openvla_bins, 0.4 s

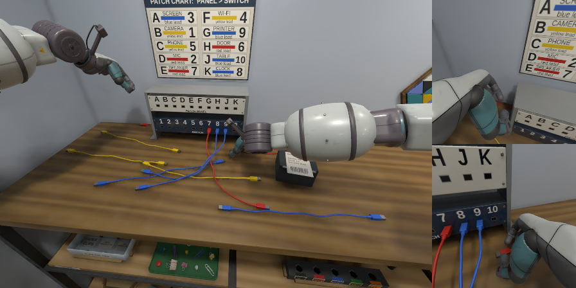R 86 31 760, -43 51 74, 61 -44 66, 14, tips 24 34 133, 26 83 136, 9 55 93. L -324 -215 686, 51 55 66, 42 51 -75, 14, tips 24 -34 133, 26 -82 135, 9 -54 93. Base. Head -5 34. Camera 456, 0 -83 -56

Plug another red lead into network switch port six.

128 131 130 127 129 129 29 128 129 128 129 126 128 128 128 128 128 128 128 128 128 128 30 128 128 128 128 128 128 128 128 128 128 128 128 128 128
